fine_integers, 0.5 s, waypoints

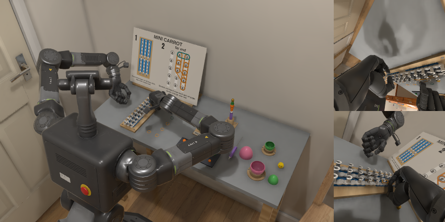R 529 74 30, 17 32 -93, 51 78 36, 0, tips 15 44 106, 19 53 109, 6 45 63, -10 43 56, -22 41 51. L 479 187 61, -25 -93 -28, 38 -36 85, 1, tips 18 -35 106, 18 -59 108, 6 -43 74, -10 -40 66, -22 -39 59. Base. Camera -419 -680 1132, 59 42 -69, 54 -84 -5
52934,7401,3049,8486,28929,5510,0,1493,4416,10613,1879,5310,10879,638,4533,6267,-1049,4289,5588,-2189,4143,5095,47876,18699,6066,18725,2078,-5112,94,1769,-3525,10606,1836,-5918,10808,643,-4320,7385,-988,-3987,6582,-2151,-3915,5934,0,0,0

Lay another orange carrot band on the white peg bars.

53208,7290,2927,14335,27190,4909,0,1838,4753,10407,1995,4847,10622,637,4544,6274,-978,4321,5633,-2144,4048,5285,47862,18740,6048,18724,2077,-5109,111,1776,-3517,10607,1879,-5901,10745,641,-4390,7335,-992,-3979,6582,-2092,-3953,5931,1,-24,-2
